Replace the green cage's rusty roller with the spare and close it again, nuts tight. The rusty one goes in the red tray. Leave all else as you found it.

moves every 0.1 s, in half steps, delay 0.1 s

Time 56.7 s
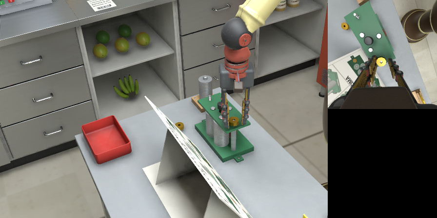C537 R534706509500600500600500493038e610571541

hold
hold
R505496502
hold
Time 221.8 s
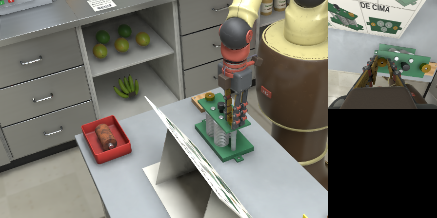C537 R532706510499600500451500587029e580570577

R503496503498604496500
R503496503499604498500
R503496503499604498500
R503496503497604499500
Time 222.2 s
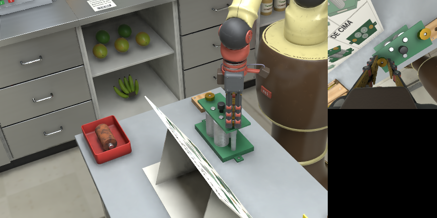C537 R533706510500600500525500597029e580570577

R503496503497604499500
R503496503497604499500
R503496503497604499500
R503496503497604499500
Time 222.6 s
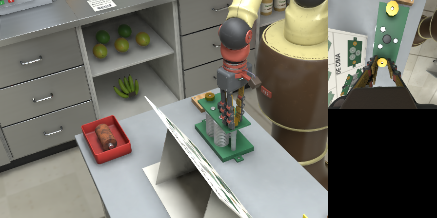C537 R533706510500600500586500551029e580570577

R502496504499602498500
R502496504499602498500
R502496504499596498510
R502496504499558498509
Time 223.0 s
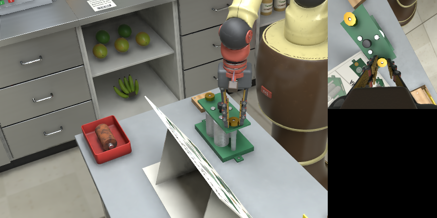C537 R533706510500600500597500478029e580570577

hold
hold
R502496504500490500500
R502496504500452500500
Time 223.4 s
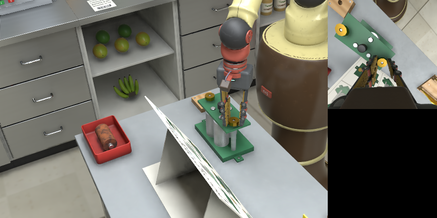C537 R533706510500600500593500463035e580570577

R501496502500414500500
R501496502500398500500
R501496502500396500500
R502498504500394500500
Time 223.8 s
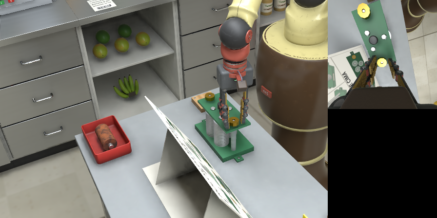C537 R533706510500600500597500525038e580570577

R502496504501394502500
R502496504501396502500
R501496502500396500500
R499498503500396500500
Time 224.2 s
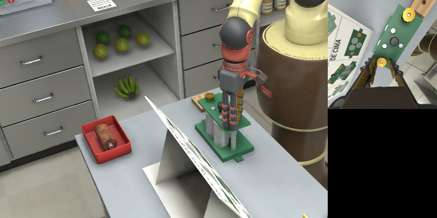C537 R533706510500600500550500587038e580570577

R499496503500396500500
R502496504500394500500
R502496504501394502500
R502496504499396503500
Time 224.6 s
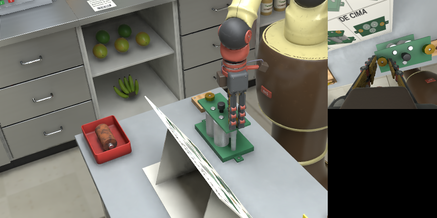C537 R533706510500600500472500596038e580570577

R501496502500396500500
R501496502500396500500
R501498502500396500500
R502498504501394502500
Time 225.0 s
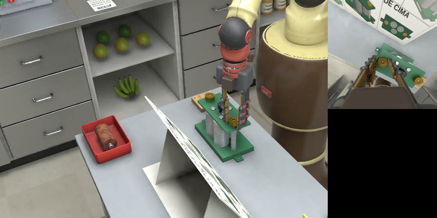C537 R533706510500600500412500547038e580570577

R500496504501394502500
R502496504498396501500
R501496502498396501500
R501496502501396502500
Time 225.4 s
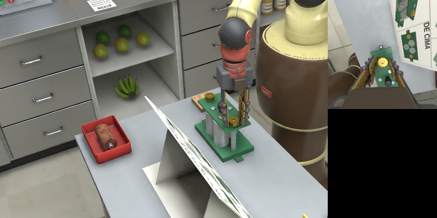C537 R533707510500600500405500470038e580570577

R501496502501394502500
R502496504500394500500
R502496504500396500500
R501496502499396503500
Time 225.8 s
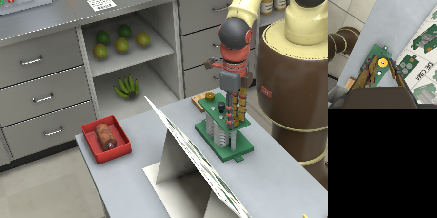C537 R533706510501600500456500410038e580570577

R501498502499396503500
R502496504500396500500
R502496504500402500482
R499496503500436500500
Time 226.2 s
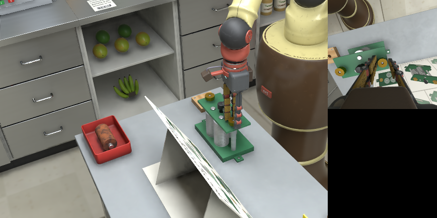C537 R533706510500600500532500405038e580570577

R502498504500472500500
R502496504
R502496504
hold
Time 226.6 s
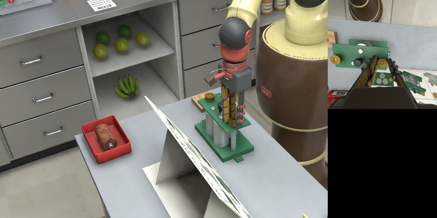C537 R533707510501600500551500414035e580570577

hold
hold
hold
R500496504500542500500
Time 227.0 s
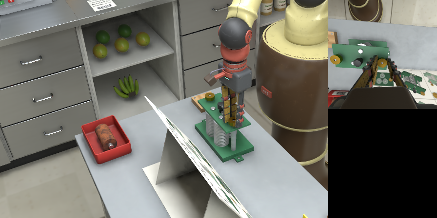C537 R533706510501600500551500414030e580570577

R500496504500586500500
R500496504500602500500
R500496504500602500500
R500496504500602500500
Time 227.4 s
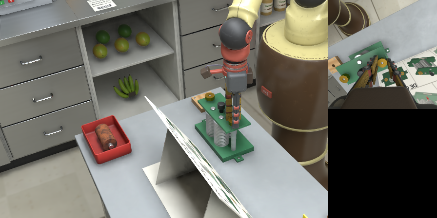C537 R533706509500600500494500400029e580570577

R501496506499602498500
R501496506499602498500
R501496506500604500500
R503496507500604500500
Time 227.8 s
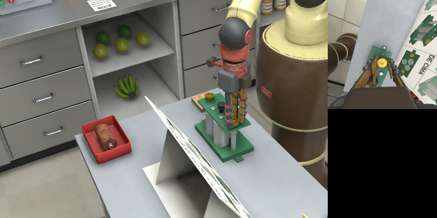C537 R533707509500600499426500432029e580570577

R503496507499602498500
R503496507499602498500
R503496507501602497500
R505496507501602497500
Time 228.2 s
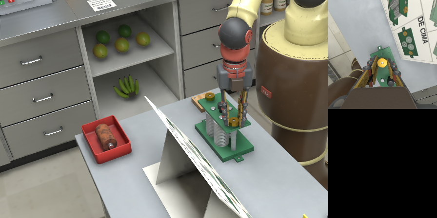C537 R532707509500600499400500503029e580570578

R505496507501602497500
R505496507501602497500
R505496507501604497500
R505496507498604496500
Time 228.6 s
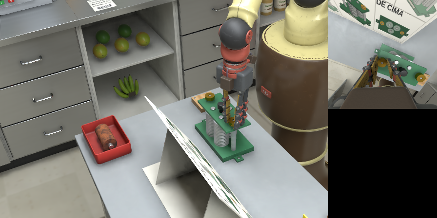C537 R532707509499600500423500564029e580570577

R507496506498602496500
R506496504498602496500
R506498504498602496500
R506498504499602498500
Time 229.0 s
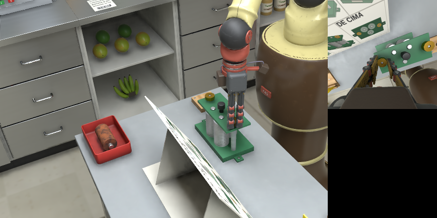C537 R532707510499600500500500600029e580570577

R505496502499600498500
R505496502499582498500
R505496502497564499500
R505496502497556499500
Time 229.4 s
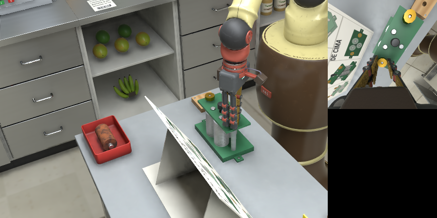C537 R532707510499600501561500579029e580570577

R503496503497554499500
R503496503499554498500
R503496503499550498500
R503496503499532498500
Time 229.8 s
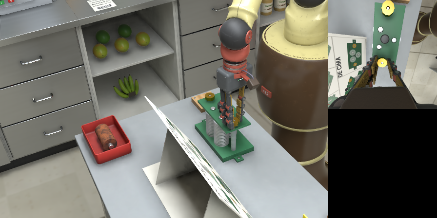C537 R533707510500600500587500550029e580570577

hold
R503496503500506500500
hold
hold
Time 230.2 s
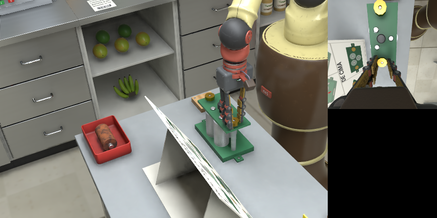C537 R533707510500600500591500542029e580570577

R503496503497520499500
R503496503497540499500
R502496504500546500500
R502496504500542500500
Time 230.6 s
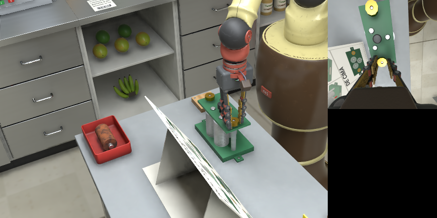C537 R533707509500600499597500525030e580570577

R502496505500528500500
hold
hold
R502496504500500500500
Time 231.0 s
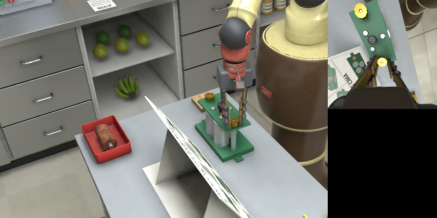C537 R533707509500600499600500510029e580570577

hold
hold
hold
R501496502
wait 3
R502496504500500500510
R502496505500498500509
hold
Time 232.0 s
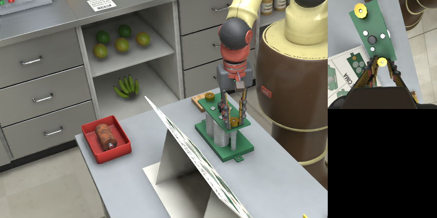C537 R533707509500600499600500510029e580570577

R503496507502496499500
R502496505500494500500
R499498503500494500500
R499498503500490500500
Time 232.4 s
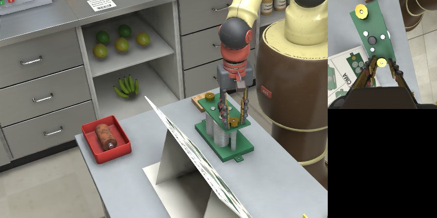C537 R533707510500600500599500512038e580570577

R501496502500470500500
R502496504500448500500
R502496504500438500500
R502496504501440502481
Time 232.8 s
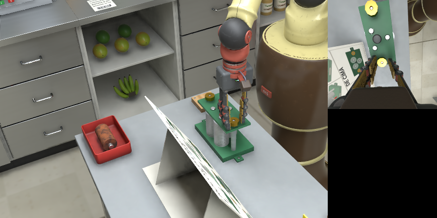C537 R533707510500600500594500534038e580570577

R501496502498460501500
R501496502500482500500
R500496504500494500500
hold
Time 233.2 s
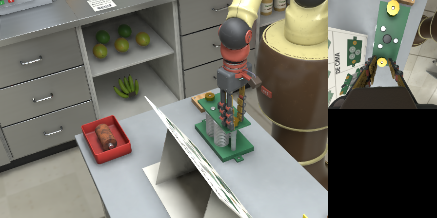C537 R533707510500600500579500561038e580570577

hold
hold
hold
hold
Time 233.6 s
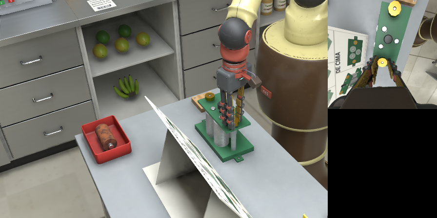C537 R533707510500600500578500562030e580570577

R504498505500520500500
R504498505500538500500
R504498505500546500500
R504498505500544500500
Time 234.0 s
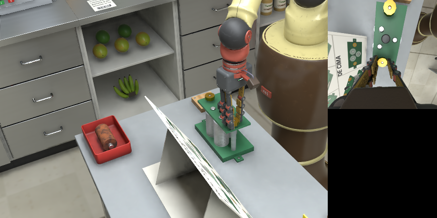C537 R533707510500600500585500552029e580570577

R504498505500530500500
hold
R503496503499506498500
hold
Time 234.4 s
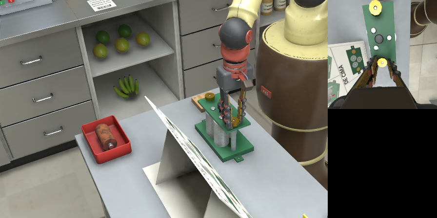C537 R533707510500600500594500534029e580570577

hold
R503496503500520500500
R503496503500538500500
R503496503499546498500
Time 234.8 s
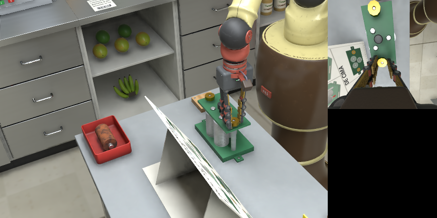C537 R533707510500600500596500529029e580570577

R502496504499544498500
R502498504500530500500
hold
hold
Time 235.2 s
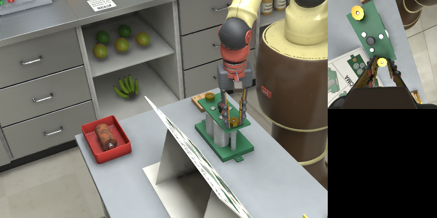C537 R533707509500600500600500503029e580570577

R502498505500500500510
R502498505500498500509
R502498505500496500500
R502498505500496500500
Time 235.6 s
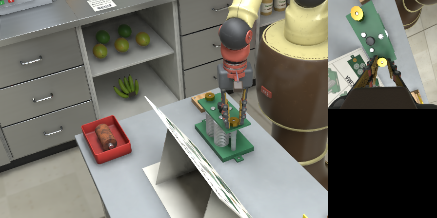C537 R533707509500600500600500502029e580570577

R502498505500494500500
R502496504500488500500
R501496502500466500500
R501496502500442500500
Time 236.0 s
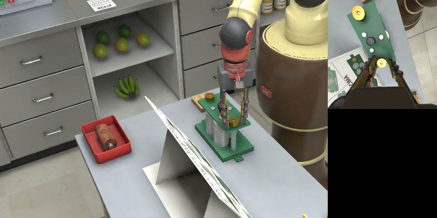C537 R533707510500600500600500506038e580570577

R501496502500430500500
R499496503500432500481
R500496504500454500500
R502496504500480500500
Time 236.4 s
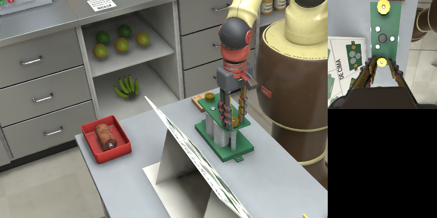C537 R533707510500600500585500553038e580570577

R501496502500494500500
hold
hold
hold
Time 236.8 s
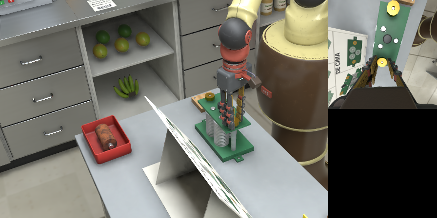C537 R533707509500600500579500561030e580570577

hold
hold
R502498505500518500500
R502498505500536500500
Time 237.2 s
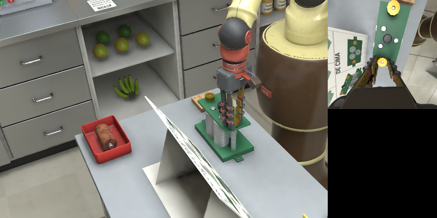C537 R533707509500600500579500561029e580570577

R501498506500544500500
R501498508500544500500
R501498508500532500500
hold
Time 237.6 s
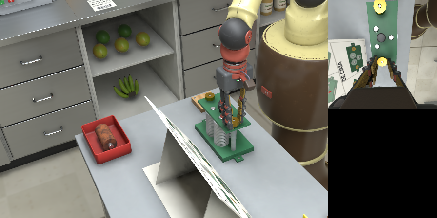C537 R533707509500600499593500538030e580570577

hold
R501496502500500500500
hold
hold
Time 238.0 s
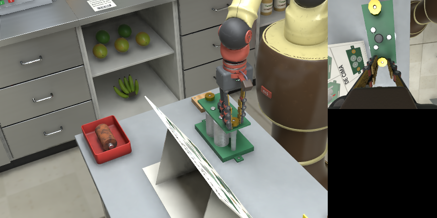C537 R533707509500600499594500533030e580570577

hold
R502496504500502500516
R502496505
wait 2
R502496504500502500500
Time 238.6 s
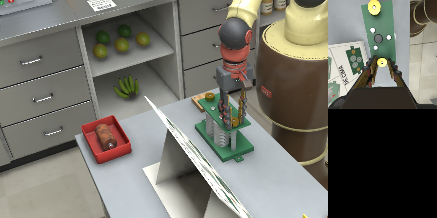C537 R533707510500600500594500533036e580570577

hold
hold
hold
hold
R502476504
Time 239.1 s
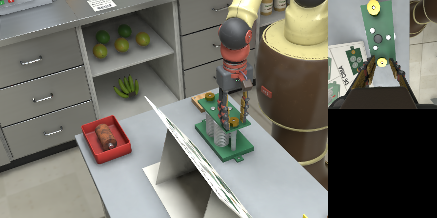C537 R533707510500600500595500532046e580570577

R502456504
R503432507500494500500
R508420514500482500500
R517422523500460500500
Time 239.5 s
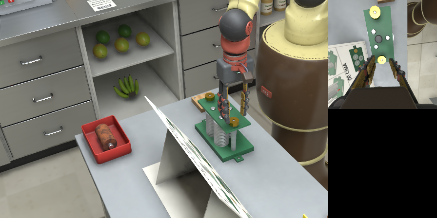C537 R533699510500600500594500534046e582567581

R525436537500436500540
R531456545503420501540
R533472549503410501540
R535486550502408499540
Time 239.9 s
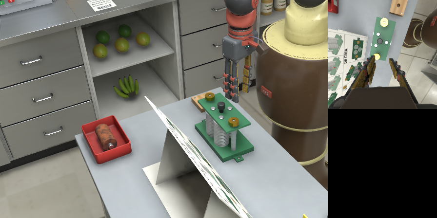C537 R538685517499600499571501571046e590560591

R535494550502408499540
R533496549500412500540
R530496544500420500540
R523496533502440499533
